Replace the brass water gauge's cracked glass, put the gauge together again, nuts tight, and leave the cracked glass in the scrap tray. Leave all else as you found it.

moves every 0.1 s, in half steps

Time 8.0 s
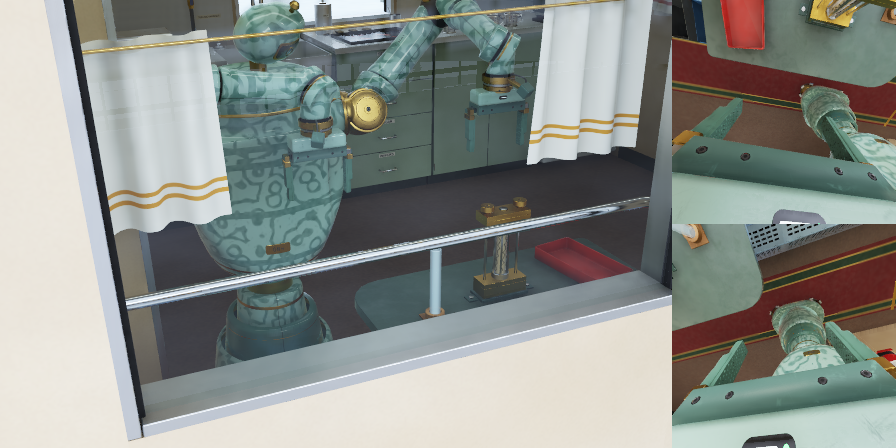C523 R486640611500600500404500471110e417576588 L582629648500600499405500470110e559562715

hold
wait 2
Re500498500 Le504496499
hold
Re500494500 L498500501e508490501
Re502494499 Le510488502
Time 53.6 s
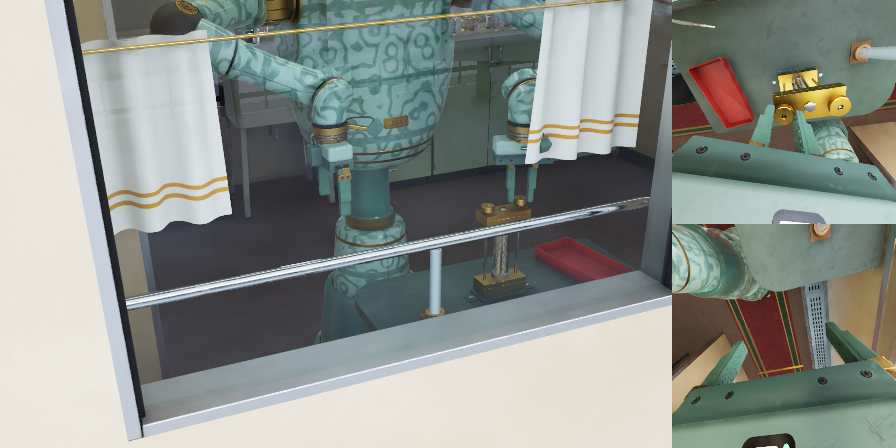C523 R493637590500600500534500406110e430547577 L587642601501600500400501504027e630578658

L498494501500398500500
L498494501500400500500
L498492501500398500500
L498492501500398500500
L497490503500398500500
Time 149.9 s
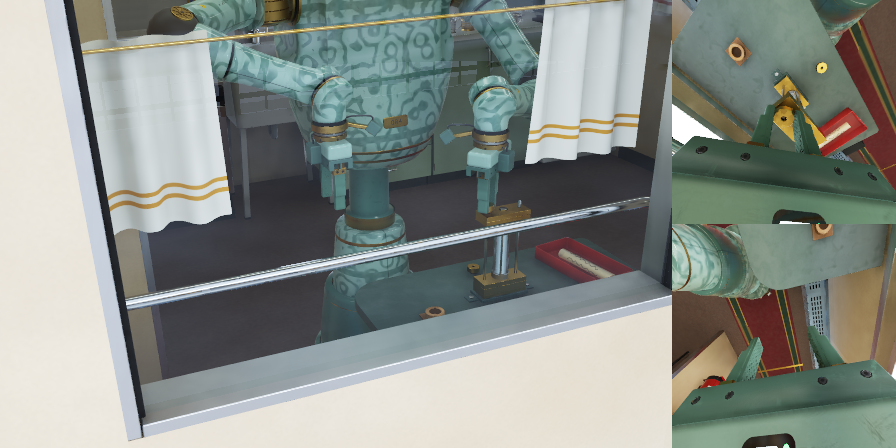C523 R492637591499600501535501406064e428550578 L569643595500600500555500584027e607600655

hold
L504500499500498500510
L504500499500498500509
L500500500500492500500
L498498501500452500500
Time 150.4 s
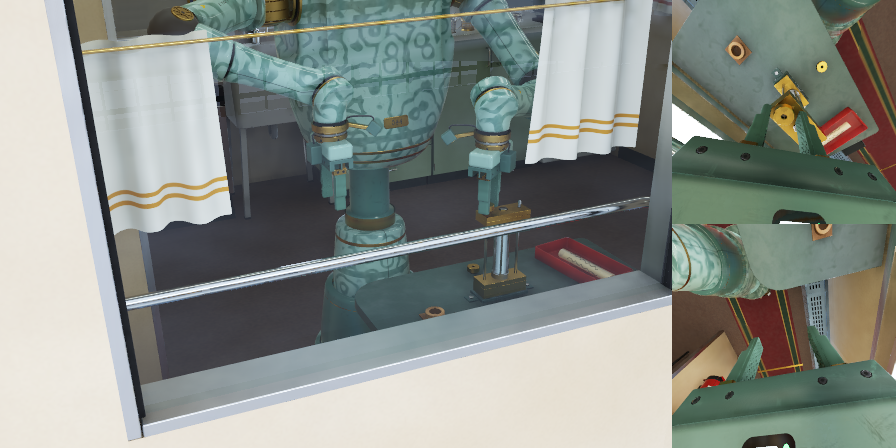C523 R493637591499600501535501406064e428550578 L570643594500600500554500584036e607600655

L498498501500408500500e500502503
L500498500500386500500
L500500500500384500500
L501500502502384499500e500500500
L500500503502382499500
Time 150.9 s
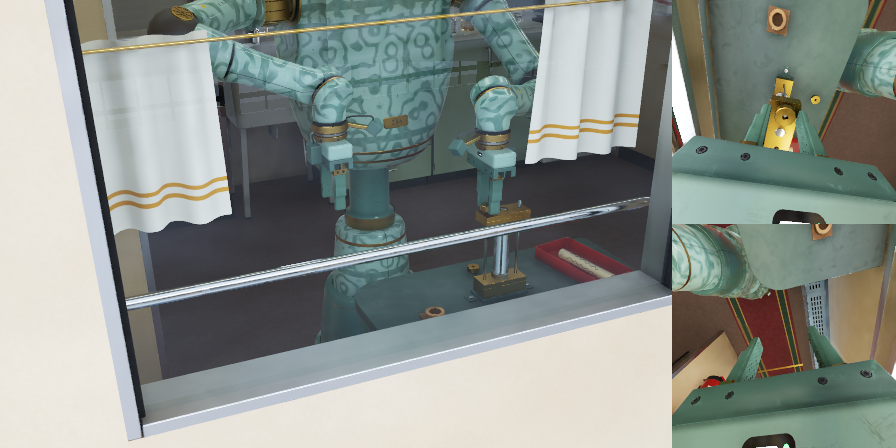C523 R493637591499600501535501406064e428550578 L570643594500600500460500592036e607600656

L498498501502382499500
L500498500502384499500e499500498
L500500500500384500500
L500500500500382500500
L500498500502382499500
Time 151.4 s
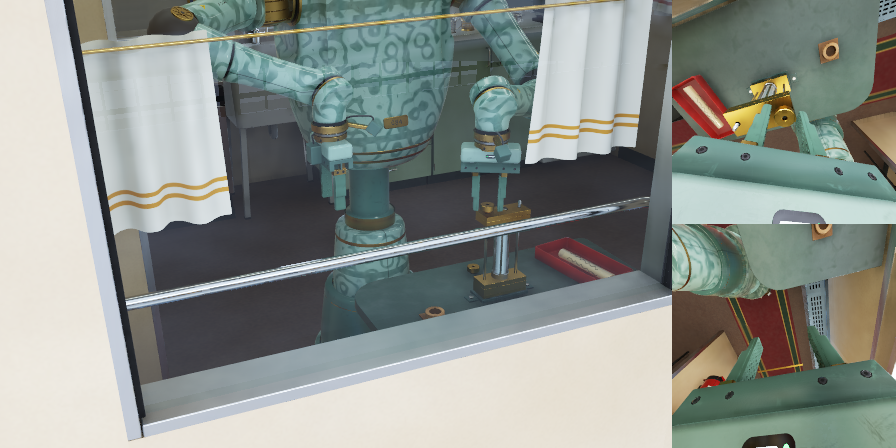C523 R492637591499600501535501406064e428550578 L570643594500600500400500506036e607600655

L501498502502384499500e499500498
L500498500500384500500
L498500501500384500500
L500500503502384499500e500498500
L501498502502390499464
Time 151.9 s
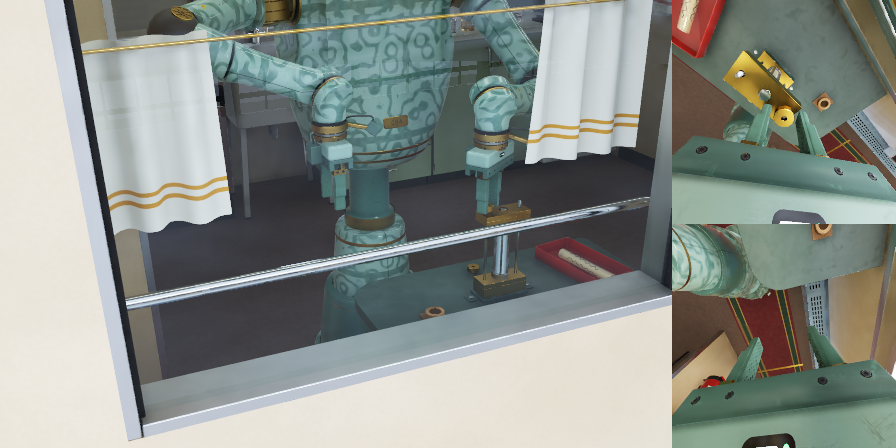C523 R492637591499600501535501406064e428550578 L570643595500600500447500415036e608599655

L500498500499430498500
L500498500499474498500
L500500500500496500500
L500500500500508500500
L500500500500548500500
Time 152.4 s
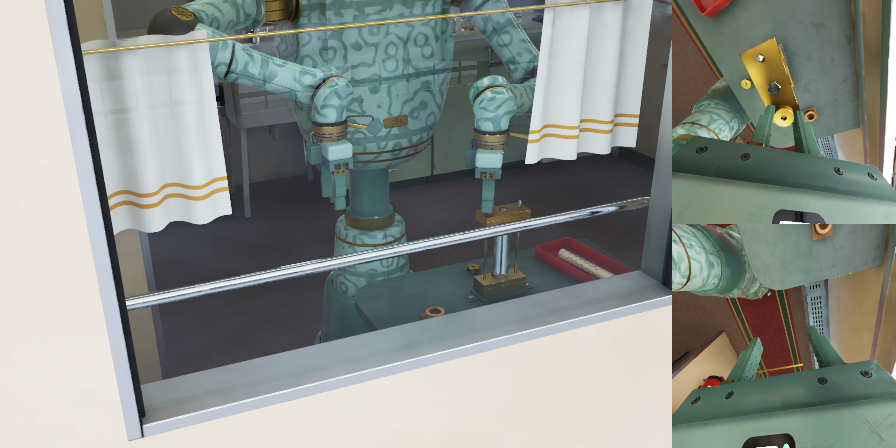C523 R492637591499600501535501406064e428550578 L570643594500600500474500403027e608599655

L501500502500592500500e497504503
L501500502498614501500
L501500502498618501500
L501500502498616501500e498504501
L501500502500616500500
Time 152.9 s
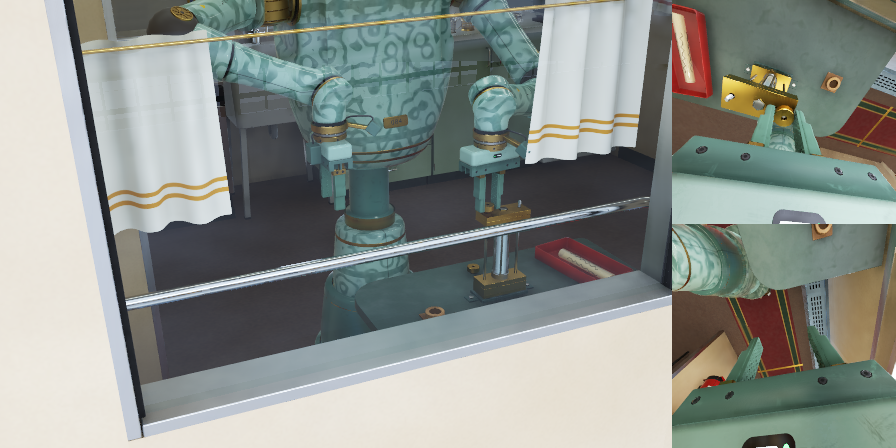C523 R492637591499600501535501406064e428550578 L570643594500600500406500467027e607599655

L501500502500618500500
L501500502501618502500e497502503
L501500502501618502500
L501500502500618503500
L503500500500618503500e500504503
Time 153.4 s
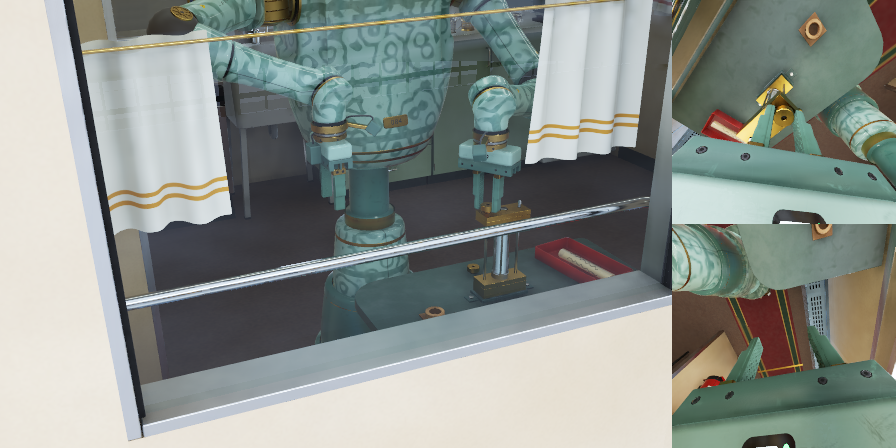C523 R492637591499600501535501406064e428550578 L570643594500600499427500568027e607599655

L503500500500618500500
L503500500500616500500
L503500500500616500500e498500501
L503500500500618500500
L503500500498610501500
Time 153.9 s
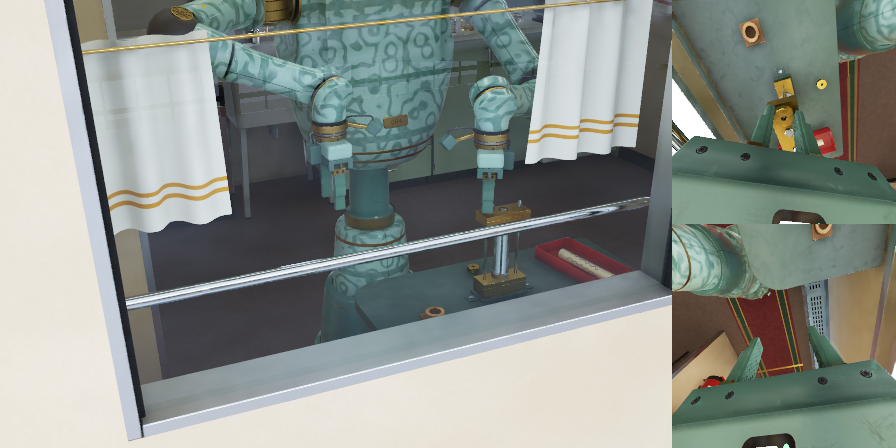C523 R492637591499600501535501406064e428550578 L570643595500600500527500596027e607600655

L503500500498568501500
L503500500500524500500
hold
hold
L503500500499500498510
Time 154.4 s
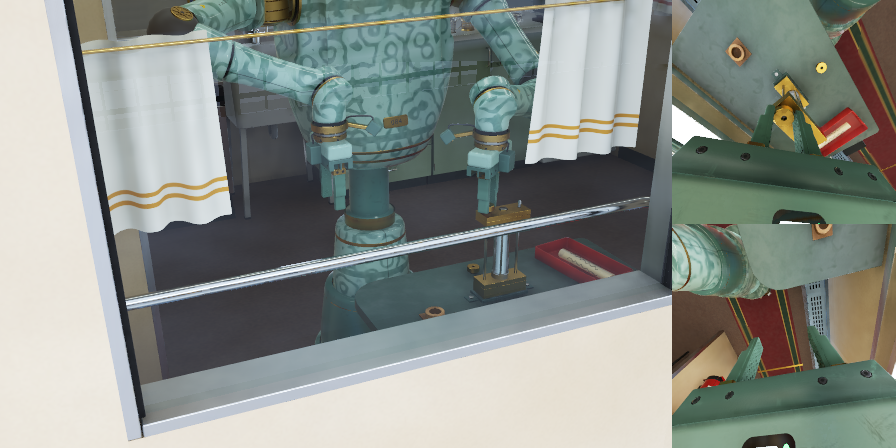C523 R492637591499600501535501406064e428550578 L570643595499600501555500584027e607599655

hold
hold
hold
L498498501500490500500
L500498500500450500500e496506501
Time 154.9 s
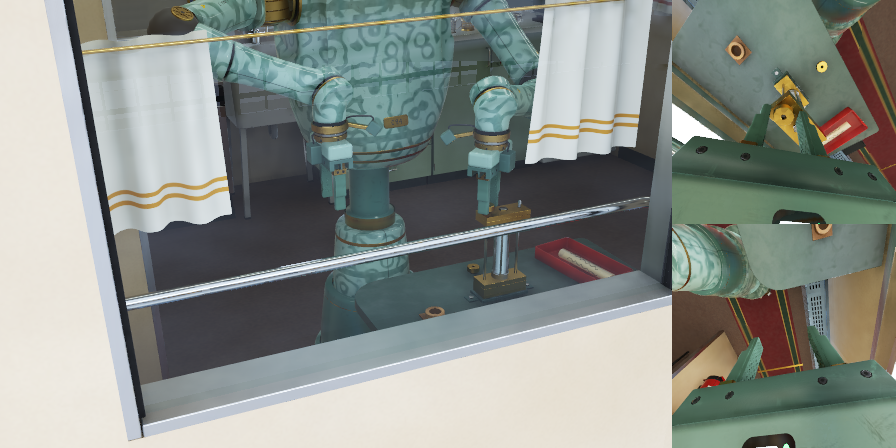C523 R492637591499600501535501406064e428550578 L570643595500600500554500584037e607599655

L500500500500408500500
L498500501500388500500
L500498500500384500500
L500498500500384500500e498500501
L500500500502384499500
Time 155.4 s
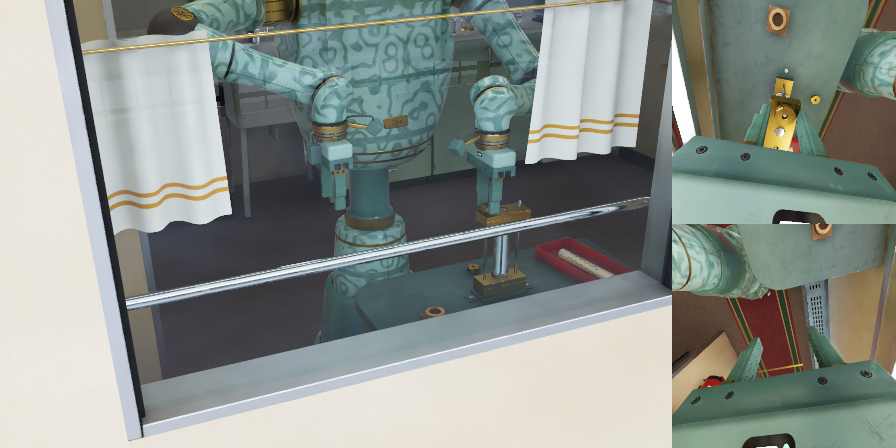C523 R492637591499600501534501406064e428550578 L570643594500600499460501591037e607600656

L498500501502382499500
L500500500500382500500e500502500
L501500502500384500500
L500498503500384500500
L500498500502384499500e499498498
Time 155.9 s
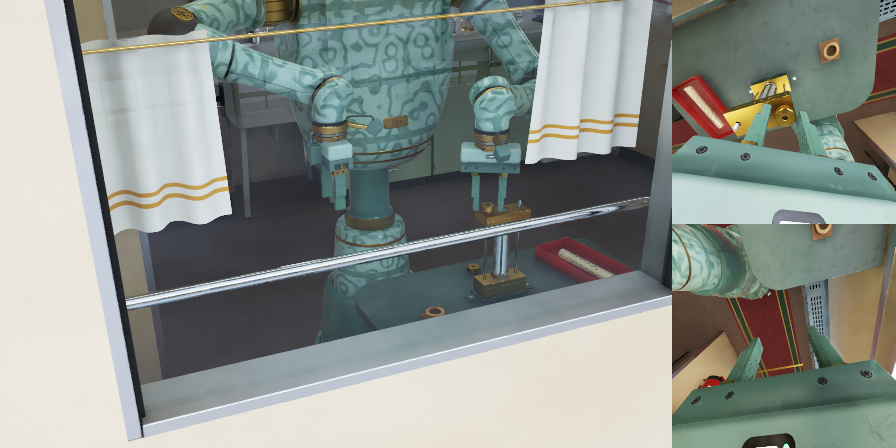C523 R492637591499600501535501406064e428550578 L570643595500600499400500507037e608600655

L500500500502382499500
L498500501500382500500
L500498500500382500500e501500502
L501498502500382500500
L501500502500392500463
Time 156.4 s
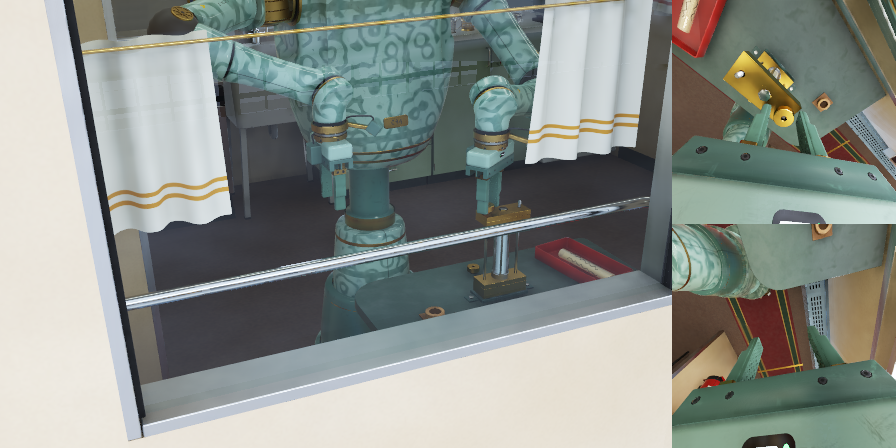C523 R492637591499600501535501406064e428550578 L570643594500600500439500421037e607599655

L500500500500432500500
L500500500502474499500
hold
L500500500500508500500
L500500500500550500500e497506503
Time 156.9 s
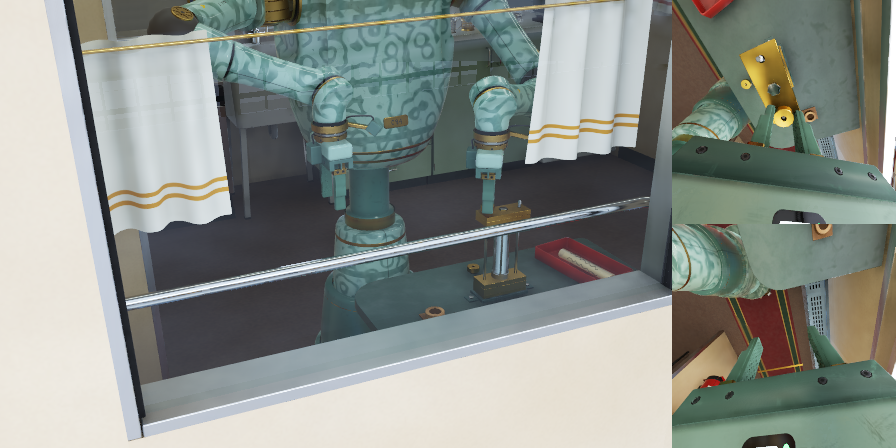C523 R492637591499600501535501406064e428550578 L570643594500600500474500403026e608599655

L500500500500592500500
L500500500500614500500
L500500503498616501500e497502503
L500500503500616503500
L501500502501618502500
